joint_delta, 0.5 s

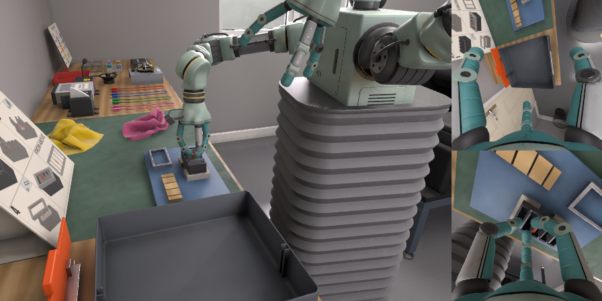R joints 79 21 -88 104 -132 102 -51, 459 -24 88, 1 11 -99, 20 -98 -10, 17, tips 0 -17 147, 14 8 146, -14 8 146. L joints 3 122 38 141 -79 79 -114, 307 249 394, 40 -16 -90, -85 -43 -30, 142, tips 0 82 147, 71 -41 147, -71 -41 147. Torso joints 406. Base. Camera 489 844 513, -12 -89 -44, -99 13 1

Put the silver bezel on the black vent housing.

R529522505433526518482560t500467500i528517500m472517500 B500500500
